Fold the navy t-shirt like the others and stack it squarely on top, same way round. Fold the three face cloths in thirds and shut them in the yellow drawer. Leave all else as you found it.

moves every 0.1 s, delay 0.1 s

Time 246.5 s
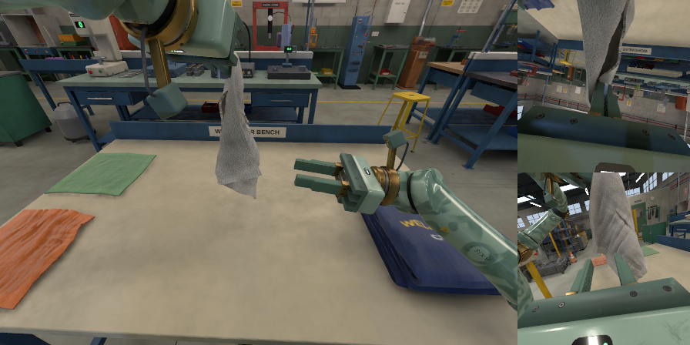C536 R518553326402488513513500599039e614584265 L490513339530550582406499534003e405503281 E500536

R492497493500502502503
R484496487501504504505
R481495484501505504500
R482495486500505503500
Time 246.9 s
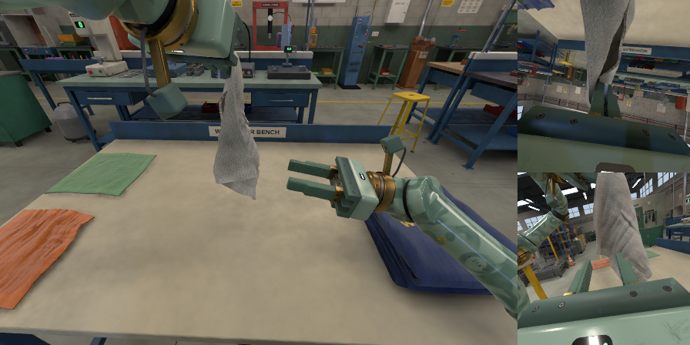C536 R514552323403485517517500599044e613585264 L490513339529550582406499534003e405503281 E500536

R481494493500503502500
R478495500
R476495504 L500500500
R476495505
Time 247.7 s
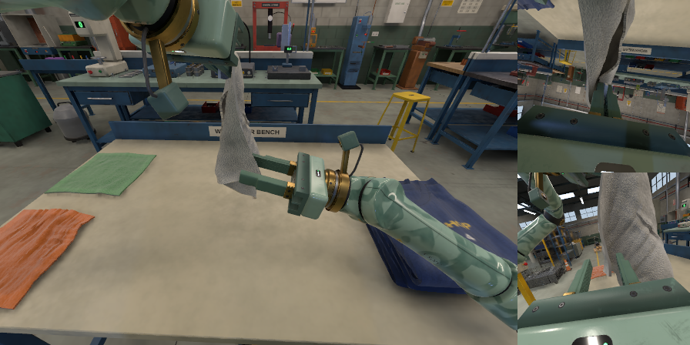C536 R495548323404482520520500598044e605583274 L490513339529550582406499534003e405503281 E500536

hold
hold
R500500500
hold
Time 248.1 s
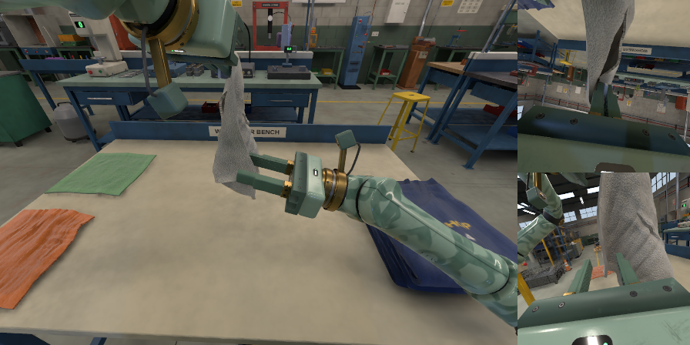C536 R494548323404483520520500598044e605583275 L490513339530550582406499534003e405503281 E500536

hold
hold
hold
hold
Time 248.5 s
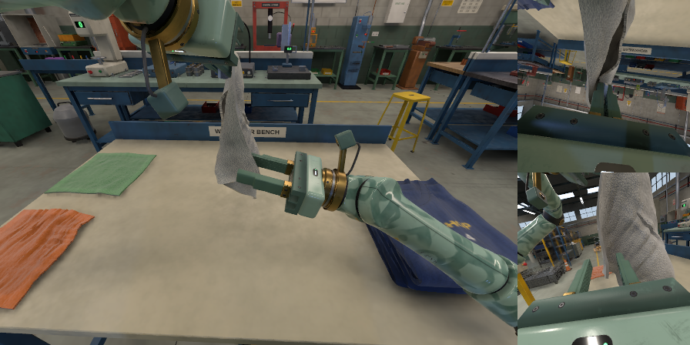C536 R494548323404483520520500598044e604583275 L490513339530550582406499534003e405503281 E500536

hold
R500499499500500501485
hold
R500500500
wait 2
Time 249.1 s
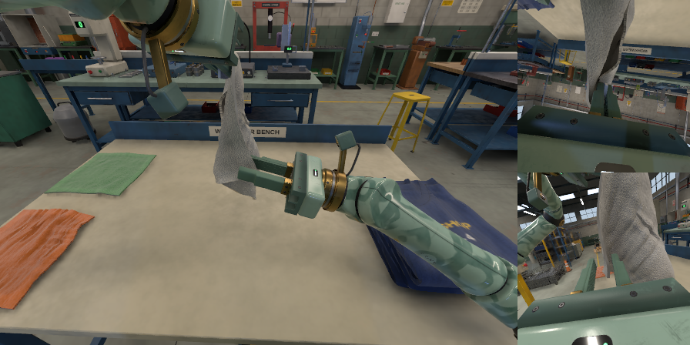C536 R495548323404482520520500598029e604583275 L490513339529550582406499534003e405503281 E500536

hold
R499499500500500500485
hold
hold
hold
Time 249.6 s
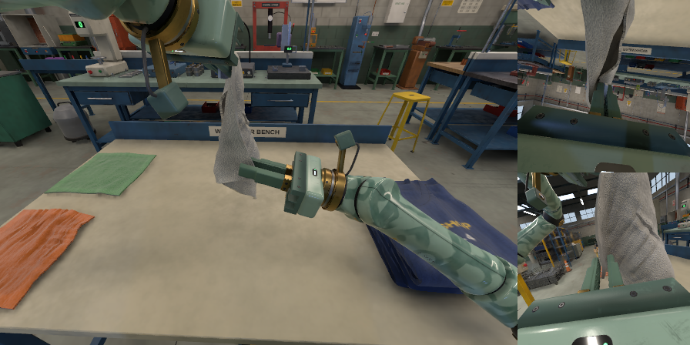C536 R494548323404482520520500598014e604583275 L490513339529550582406499534003e405503281 E500536

R500499499500500500486
hold
R500500500
hold
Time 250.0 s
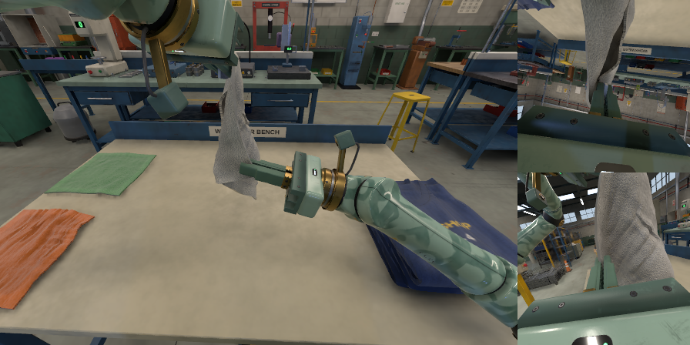C536 R494548323404482520520500598003e604583275 L490513339530550582406499534003e405503281 E500536

hold
hold
hold
hold
hold
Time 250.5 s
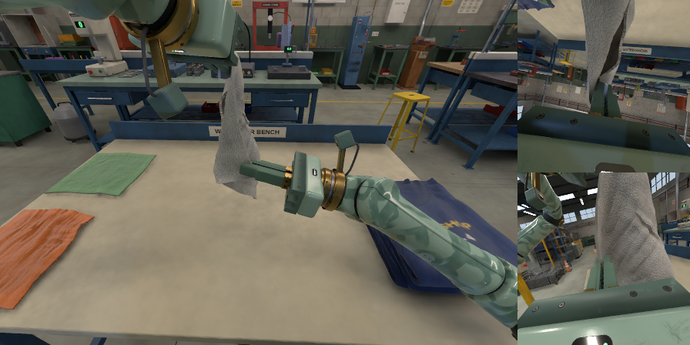C536 R494548323404482520520500598003e604584275 L490513339530550582406499534003e405503281 E500536

hold
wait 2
R504498499500499494500 L498501497498501502500
R509497499499498488500 L496503496495503505500
R511496499499499485500e523456508 L496504495494504506500
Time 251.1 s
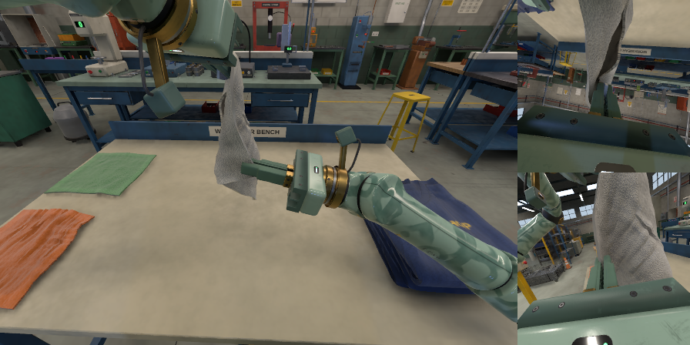C536 R495548323403487519519499598003e605581276 L489513339530552580407498536003e405503281 E500536

R511496500499499485500e519458506 L496505495494504507500
R511497500499498485500e514464504 L495504495494504507500
R512497500498498486500 L495504495494504507500
R512496500498499486500 L495504495494504507500
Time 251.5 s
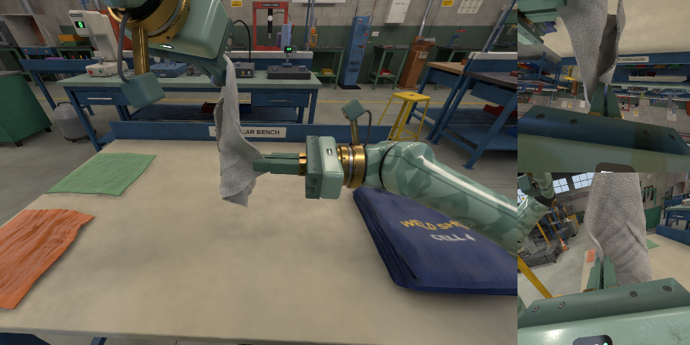C536 R501546324402512517517498599003e614561279 L487516337529563572410492543003e404502281 E500536

R512496500499499486500 L495505495494504507500
R512496499499498486500 L495504495495504507500
R512496499499498485500 L495504496495504507500
R512496500499498485500 L496504495494504506500
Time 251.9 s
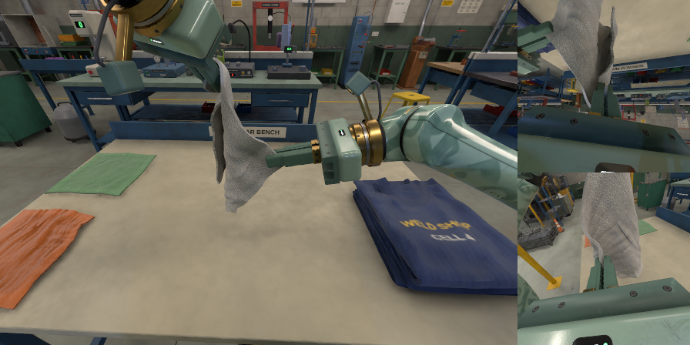C536 R507545324407533514514497599003e616550279 L485518335526572565414486550003e405501280 E500536

R512496500499498486500 L495504495494505507500
R512496499499498486500 L495505495494505507500
R512496499499499486500 L495505495494504507500
R512495500499499486500 L495505495494504507500
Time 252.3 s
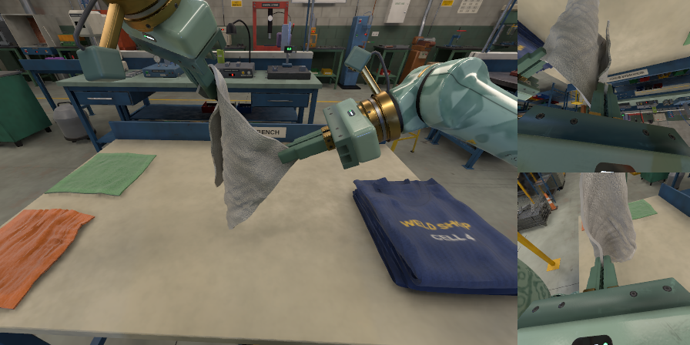C536 R512543324415552512511496599003e616541281 L483520333523580556420483557003e406500281 E500536

R510494500499498486500 L496506495495504506500
R510494500498498485500 L496508494495505506500
R510494500498498485500 L496508494494505507500
R510493501499498486500 L496507495494504507500
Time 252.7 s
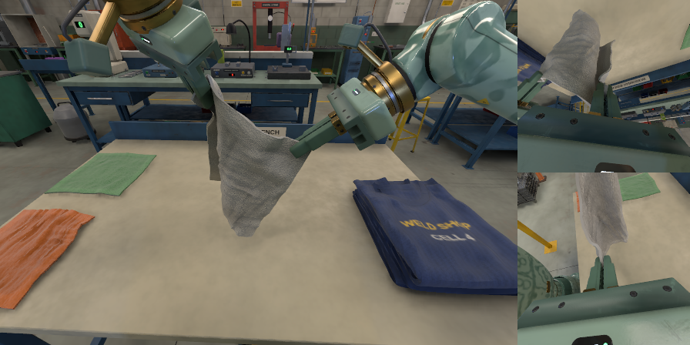C536 R517540324428569508508497600003e612531283 L481524331518586548426480564003e407500281 E500536

R510493501499498486500 L496507494494504507500
R510493500499499486500 L496508494494504507500
R510494500499499486500 L495507495495504507500
R511493500499498486500 L495507495495505506500
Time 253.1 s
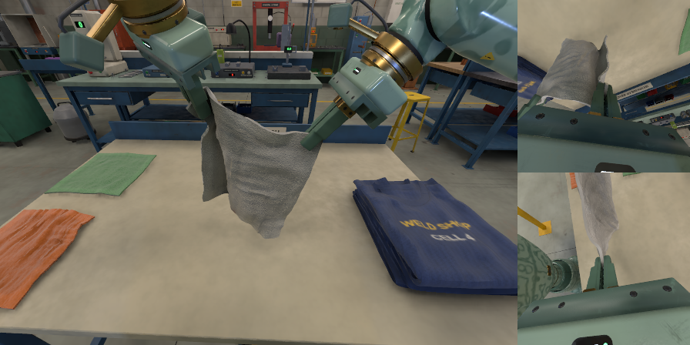C536 R521538324443582505505498600003e607522284 L479527329512591539432478570003e409499282 E500536

R511493500499498485500 L496508494494505506500
R510493500499499485500 L496508494494504507500
R511492500499498486500 L496507494494504507500
R512492500499498486500 L495507494494504507500
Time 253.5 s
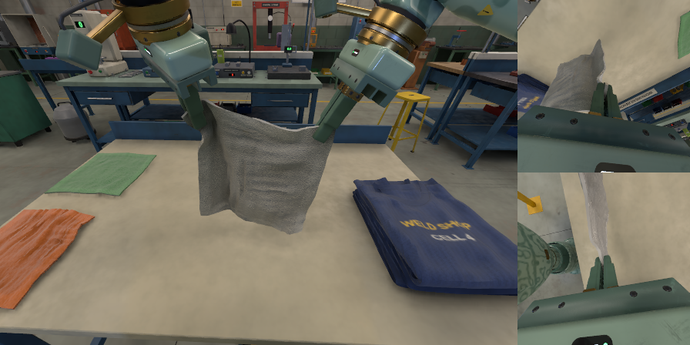C536 R525535325460592502503498600003e603514285 L478530327506595532438478575003e411499282 E500536

R510493501499499487500 L495506495495504506500
R506495500499499492500 L497503497497503504500
L499501498
hold
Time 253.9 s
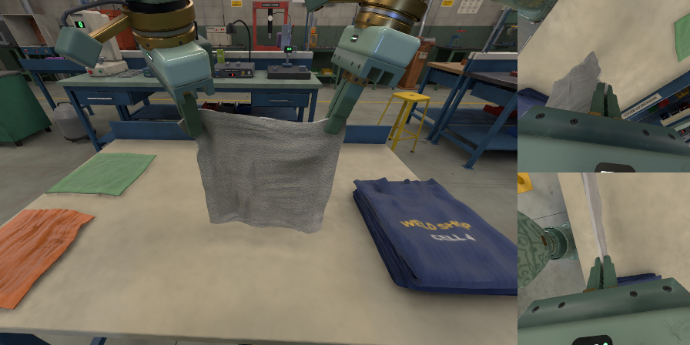C536 R529532325474597500501500600003e597507284 L476533326500597526443479580003e413498283 E500536

hold
hold
hold
hold
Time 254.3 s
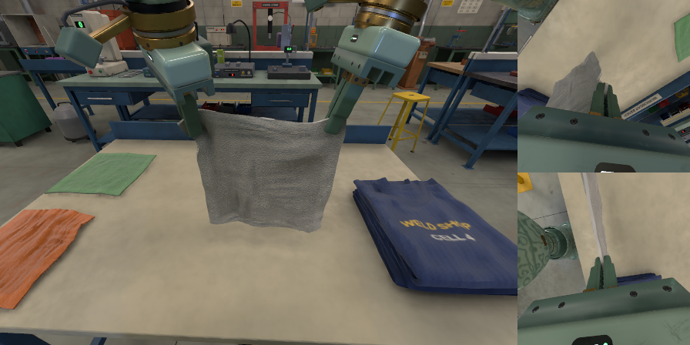C536 R529533325474597500501500600003e597507284 L476533325500597526443479579003e413498283 E500536

hold
hold
R500500500500500499500
hold
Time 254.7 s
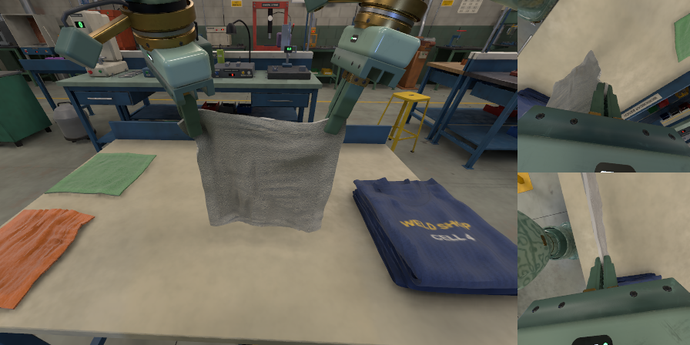C536 R529533325474597500501500600003e597507285 L476533325500597526443479579003e413498283 E500536

hold
hold
hold
hold
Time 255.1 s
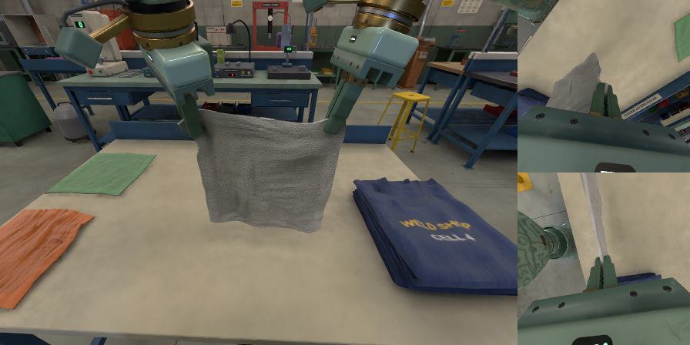C536 R529533325474597500501500600003e597507285 L476533325500597526443479579003e413498283 E500536

hold
hold
hold
hold
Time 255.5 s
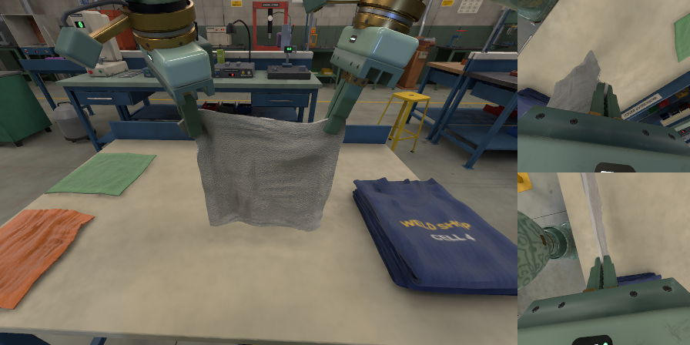C536 R529533325474597500501500600003e597507285 L476533325500597526443479579003e413498283 E500536

hold
hold
hold
hold
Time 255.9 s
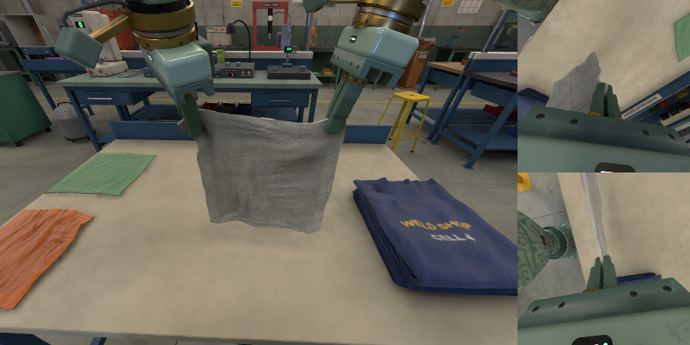C536 R529533325474597500501500600003e597507285 L476533325500597526443479579003e413498283 E500536

hold
hold
hold
hold
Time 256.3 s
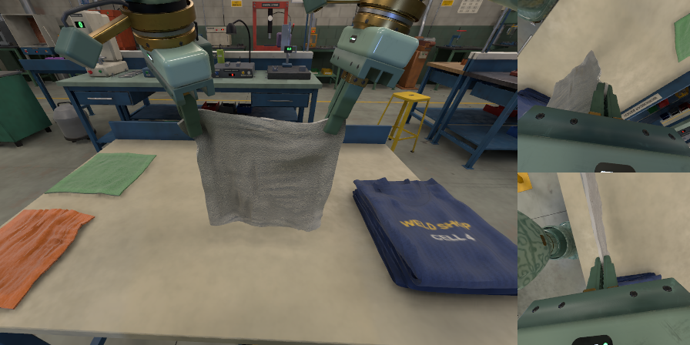C536 R529533325474597500501500600003e597507285 L476533325500597526443479579003e413498283 E500536

hold
hold
hold
hold
